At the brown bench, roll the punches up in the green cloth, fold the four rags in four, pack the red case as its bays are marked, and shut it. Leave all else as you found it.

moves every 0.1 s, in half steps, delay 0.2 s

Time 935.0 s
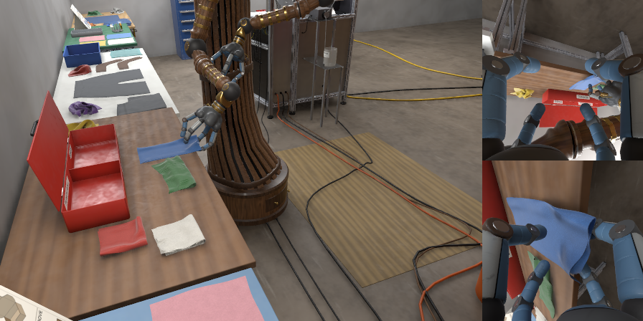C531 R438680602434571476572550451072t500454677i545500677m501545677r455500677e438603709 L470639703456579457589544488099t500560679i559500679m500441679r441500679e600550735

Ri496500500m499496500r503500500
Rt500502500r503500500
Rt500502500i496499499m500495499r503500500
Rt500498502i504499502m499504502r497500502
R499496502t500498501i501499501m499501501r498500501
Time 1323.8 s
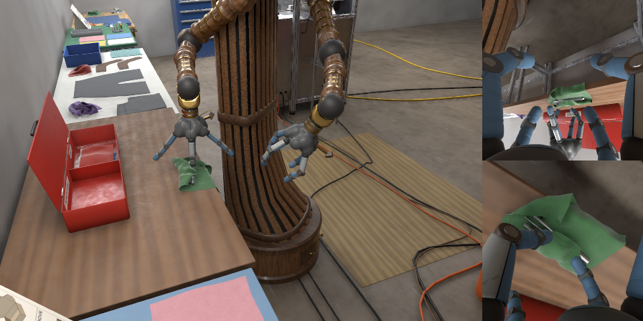C531 R448670546496600500511500401049t500465678i645500659m500534677r360500663e440581649 L528666526445582515537540416119t500570679i570500679m500431679r431500679e588592616

R519512535498508510500e502486518
R517512534498510510500t500502499i500500501m500497499r500501500e484470509
R515514533499510508500t500501501i501500500m500500501r500500499e479468505
R513514528500506506500t500504501m500497501r500500499e485476501
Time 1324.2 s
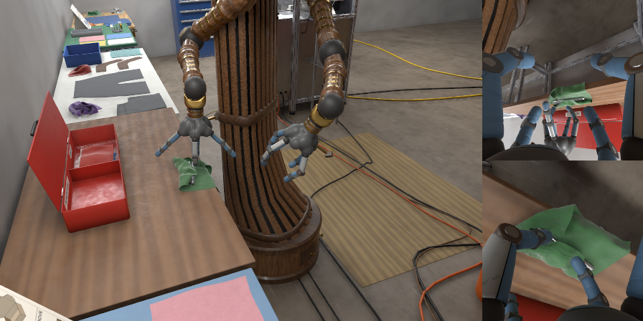C531 R451672552491600499506500400051t500465678i645500658m500535678r354500658e443580653 L528665526445582515537540416119t500570679i570500679m500431679r431500679e588592617

R507514515m500497501e493492497
R502512507t500501500m500499500r499500499e498502495
R499512502t500505498i498500502m500493497r500500501
R500512500t500502500i501500500m500498500r499500500
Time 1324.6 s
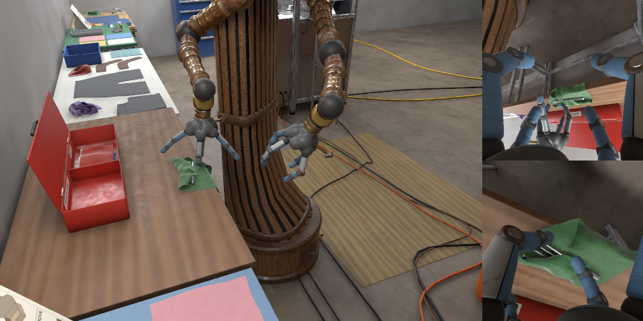C531 R453676557486599500501500400045t500468679i645500658m500533679r355500658e440575655 L528666526445582515537540416119t500570679i570500679m500431679r431500679e588592616

R499512502t500503499i499500501m500496499r501500502
R501512503t500505498i496500504m500493497r505500504
R501512503t500499500i501500499m500501501r501500500
R501514503i503500497r498500498
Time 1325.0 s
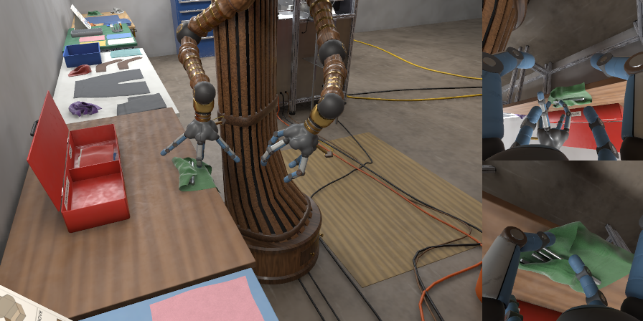C531 R453679557486599500501500400038t500471679i646500658m500529678r354500657e440576654 L528666526445582515537540416119t500570679i570500679m500431679r431500679e588592617

R499514502
R500510500t500500501m500499500
Rt500504498i497500502m500493497r503500503
R501506498t500508497i492500506m500488495r507500506
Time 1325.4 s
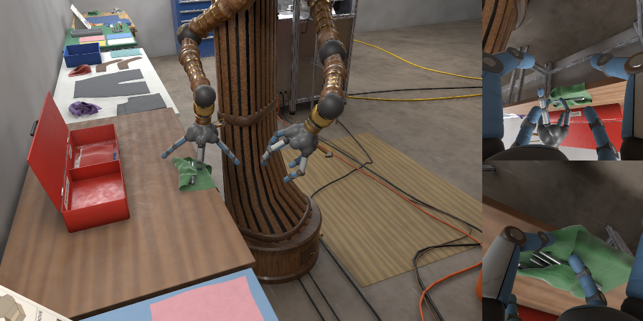C531 R453681557486599500501500400038t500471678i645500658m500529678r355500658e441578654 L528666526445582515537540416119t500570679i570500679m500431679r431500679e588592617

R500504494t500509496i492500506m500487494r508500506e511516498
R500502494i492500506m500492496r508500506e516520502
R501500498t500504499i492500506m500495498r508500506e511514500
R501498498i492500505r508500505
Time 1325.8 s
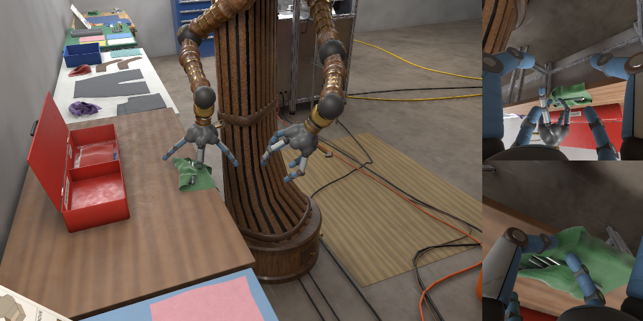C531 R453682556486599500501500400021t500478675i639500663m500518674r360500662e441579653 L528666526445582515537540416119t500570679i570500679m500431679r431500679e588592616

R501498498i492500505r508500505
R501500498t500499501i492500505m500502502r508500505
Rt500496502i493500504m500506504r508500505
Rt500497502i494500504r507500504
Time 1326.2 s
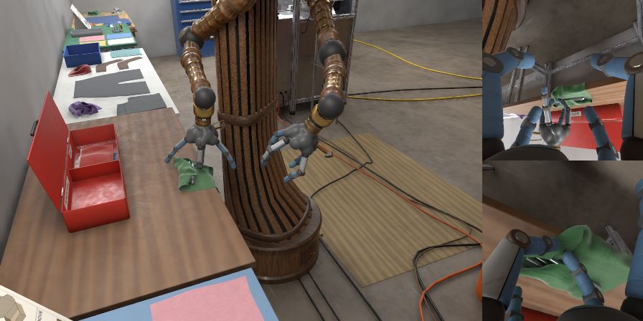C531 R453682556486599500501500400012t500481674i630500669m500514672r370500669e443581653 L528666526445582515537540416119t500570679i570500679m500431679r431500679e588592617

Rt500498502i495500503m500502502r505500503
Rt500500501i496500503m500498499r504500502
Rt500501500i496500502m500496498r504500502
Rt500502499i496500502m500495497r504500502
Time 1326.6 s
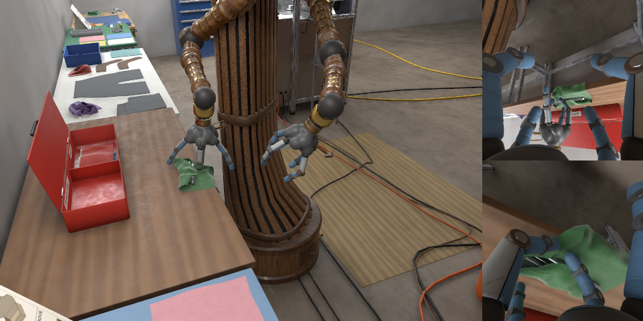C531 R453682555486599500501500400018t500480675i622500674m500518676r378500674e443581653 L528666526445582515537540416119t500570679i570500679m500431679r431500679e588592616

R500500500t500503499m500495498r504500502
R501500498t500504499i497500501m500495498
R500500496
Rt500499501m500501501
